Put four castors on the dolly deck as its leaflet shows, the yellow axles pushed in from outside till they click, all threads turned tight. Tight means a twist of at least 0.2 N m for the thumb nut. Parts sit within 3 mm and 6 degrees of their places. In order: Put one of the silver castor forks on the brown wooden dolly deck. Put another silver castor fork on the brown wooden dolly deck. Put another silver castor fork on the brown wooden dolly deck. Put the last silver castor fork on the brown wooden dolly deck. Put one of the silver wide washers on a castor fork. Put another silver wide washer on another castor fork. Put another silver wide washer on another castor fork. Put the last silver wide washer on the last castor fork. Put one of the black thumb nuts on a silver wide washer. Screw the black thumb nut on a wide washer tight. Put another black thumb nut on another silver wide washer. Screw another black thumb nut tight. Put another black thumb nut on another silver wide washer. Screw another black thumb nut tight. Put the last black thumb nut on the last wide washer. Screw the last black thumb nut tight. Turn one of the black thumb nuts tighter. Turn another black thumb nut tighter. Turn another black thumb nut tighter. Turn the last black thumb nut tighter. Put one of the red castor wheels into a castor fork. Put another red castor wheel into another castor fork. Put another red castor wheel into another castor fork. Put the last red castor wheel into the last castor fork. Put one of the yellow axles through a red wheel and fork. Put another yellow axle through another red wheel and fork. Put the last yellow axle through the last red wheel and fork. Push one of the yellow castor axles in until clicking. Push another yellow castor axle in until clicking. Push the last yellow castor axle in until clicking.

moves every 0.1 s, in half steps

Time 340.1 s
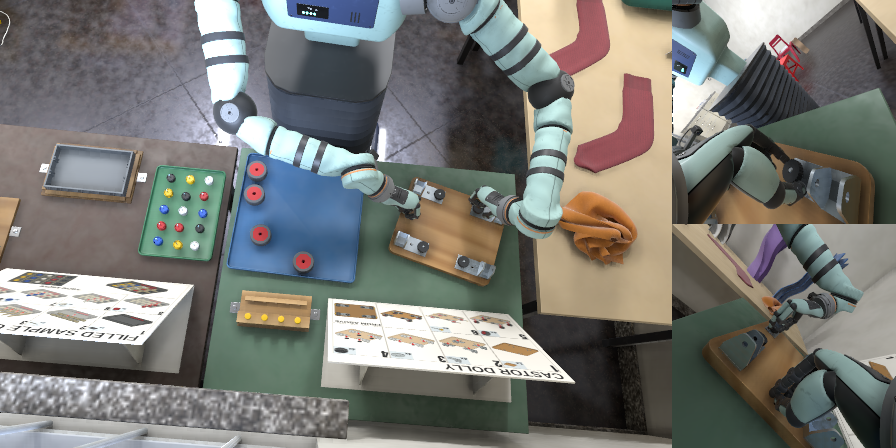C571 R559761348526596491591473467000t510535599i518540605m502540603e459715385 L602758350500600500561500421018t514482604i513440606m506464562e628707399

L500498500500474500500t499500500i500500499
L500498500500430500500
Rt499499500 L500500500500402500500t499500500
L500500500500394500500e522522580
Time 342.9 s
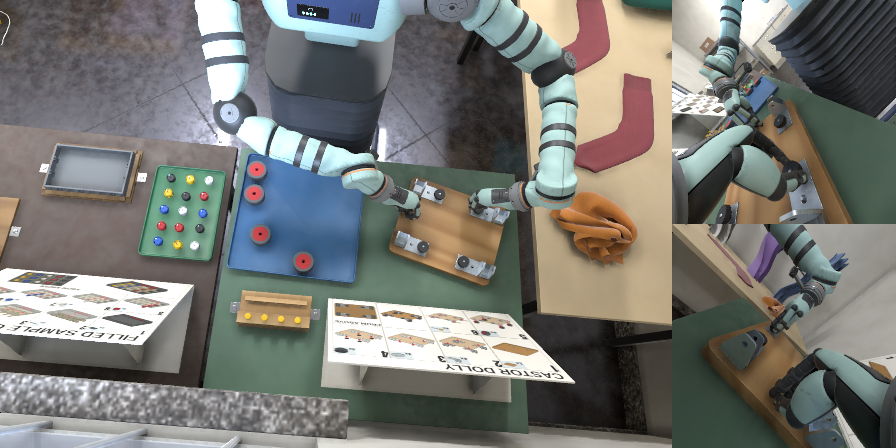C571 R559761348525596491591473467000t510535599i518540605m502540603e459715384 L602758351500600500598500479005t522472603i513447605m506464554e634711416

L501498498500610500500t496486496i503515495
L498496493500610500500t500507502i499495501m500500501
Rt501514495i498488495m499498501 L498496493501584498500t498520505i498485503m500500503
Rt501519491i498485492m500496499 L500496494501540498500t496521504i498485502m500500502
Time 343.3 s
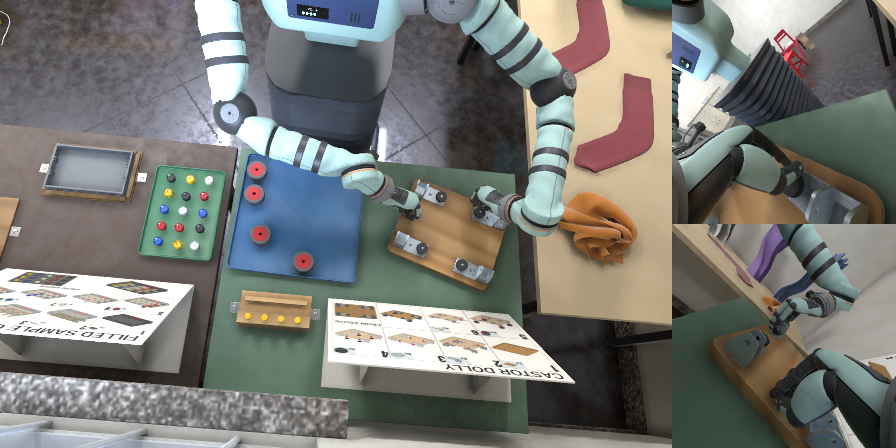C571 R559761348525596490591473467000t509537599i517538604m502541604e459715384 L602758351500600500563500422000t524465601i513445605m506463555e630706401

Rt500511496i499491496m499499501 Li499493501m500500502
Rt500501500i501499500m499501503 Lt494516503m500501502
Rt500497501i501503501m499502503 Lt493514502
L501498498t492516503
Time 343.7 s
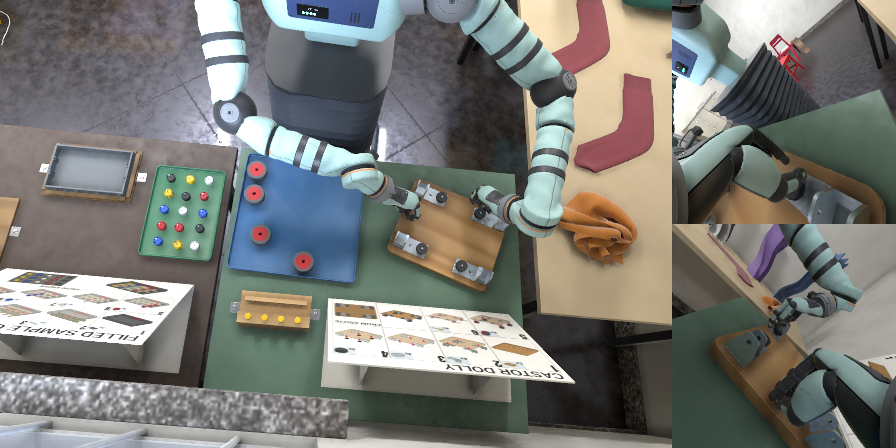C571 R559761348525596490591473467000t508537600i518536603m501542604e459715384 L602758351500600500561500421007t523472601i512441605m506464557e629706399

Lt490518503
L500500496t490518503
Lt489519502
Lt488520502
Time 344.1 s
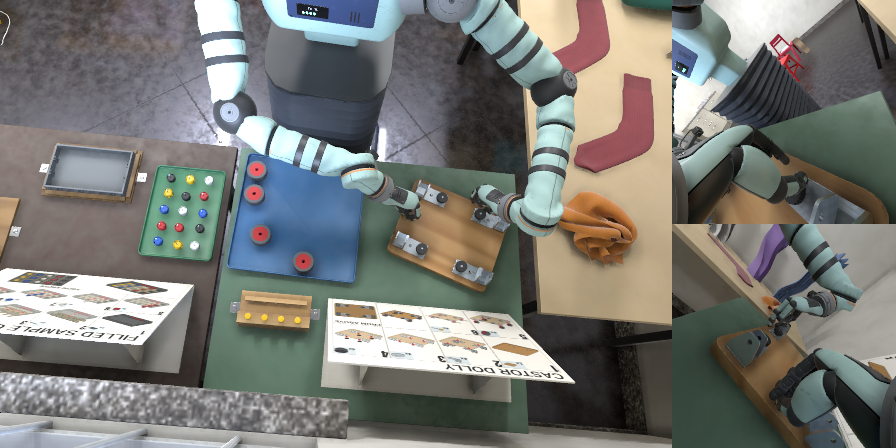C571 R559761348525596490591473467000t508536599i518537603m501543604e459715384 L602757351500600500561500421012t521476603i512441605m506464558e629706400

Lt485522501i500498500m500500502
Rm500500502 Lt483522500i500497500m499499503
Lt482521499m499499504
L498504493t482519498m500500502
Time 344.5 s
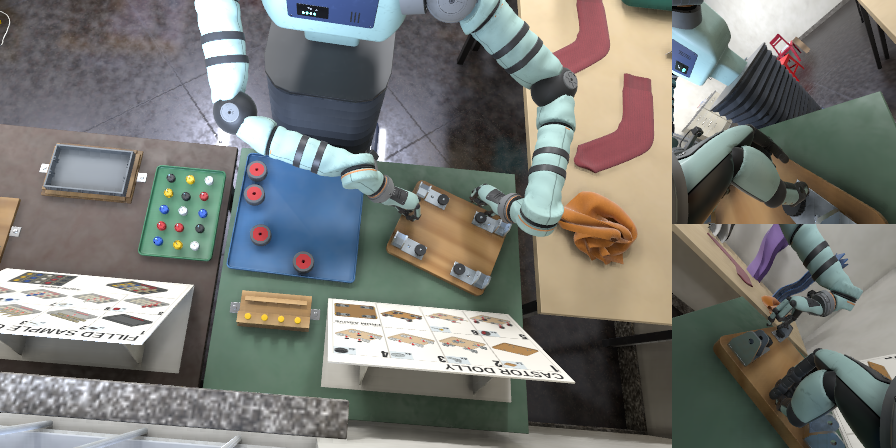C571 R559761348525596490591473467000t508536599i518538604m501543604e459715384 L603757351500600500562500421021t515484604i512438605m505464561e630706400

Lt483517498m500500502
Lt483516498
hold
L498502495t486512498
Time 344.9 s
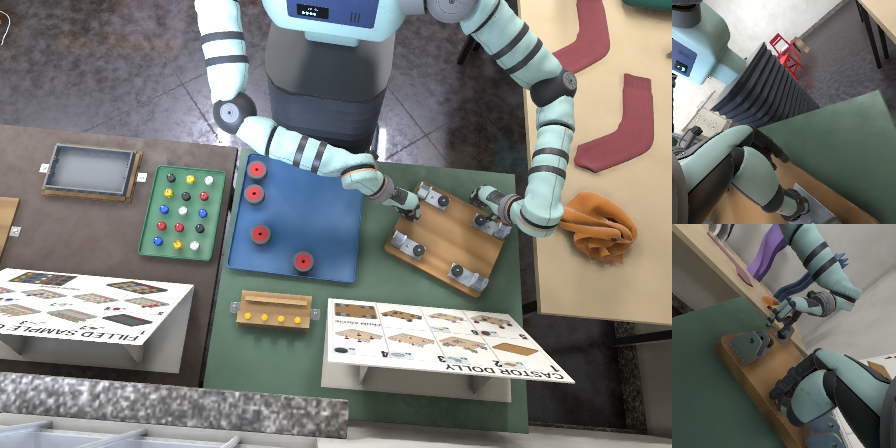C571 R559761347525596490591473467000t508536599i518538604m501542604e459715384 L603758350500600500562500421035t506498604i512438605m505464562e629706400

Rm500500502 L497488497t489504498
Rm500500502 L497470501t496496499
L499472504t501492501
Rt500500501 L499486502t510488502
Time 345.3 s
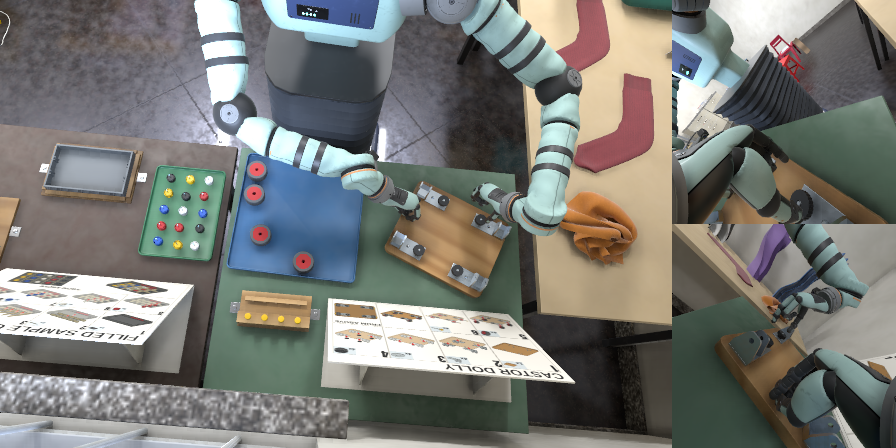C571 R559761347525596490591473467000t508536600i518538604m501542604e459715384 L602754350500600500561500421032t500495603i512438605m505464562e630703399

Lt512488501
Lt510491500
hold
L500498500500498500500i500501500
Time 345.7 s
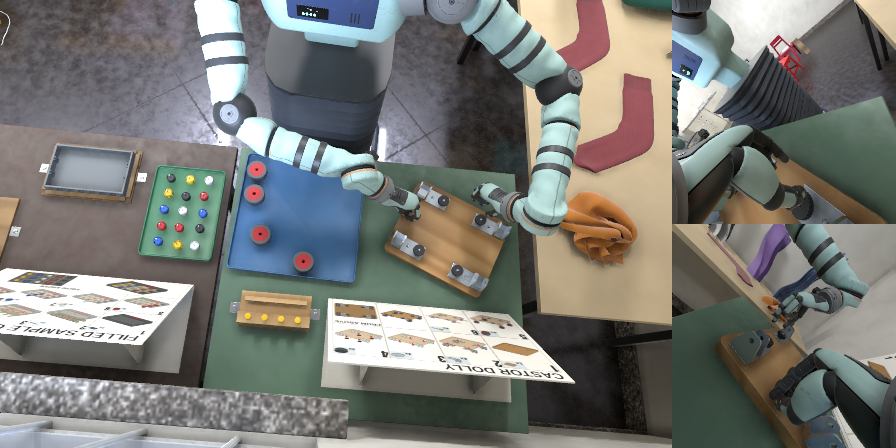C571 R559761347525596490591473467000t508536600i518538604m501542604e459715384 L602754350500600500561500421021t512484604i512438605m505464562e631703399

L501496498500486500500t501498500i501504500
L501496498500470500500t502487498i502514497m500500498
L501494498500460500500t501498500i501503500m500499500
L499492497500454500500t500501501i499496501m500500501
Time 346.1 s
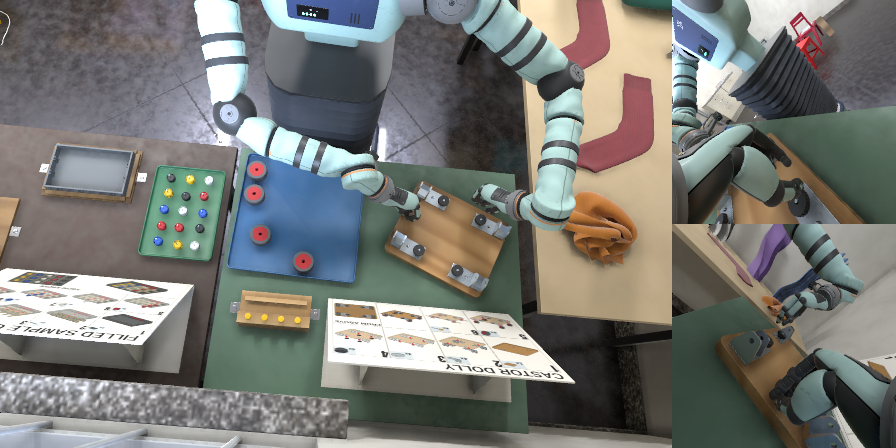C571 R559761347525596490591473467000t508536600i518538604m501542604e459715384 L603753350500600500579500438012t513478603i514445604m505463561e632703402

L500492496500450500500
L500492496500448500500
L500494496499448502500t500501500i500499500e511510537
L502494494499448502500
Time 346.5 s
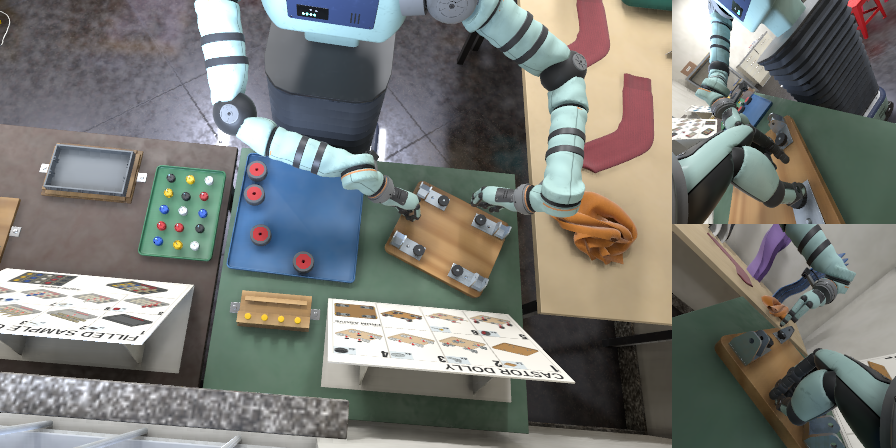C571 R559761347525596490591473467000t508536600i518538604m501542604e459715384 L602752349500600500597500474018t513482605i513439606m505464563e635704410

L502494494500446500500
L500494494500448500500
L500496494500448500500
L500496494500448500500
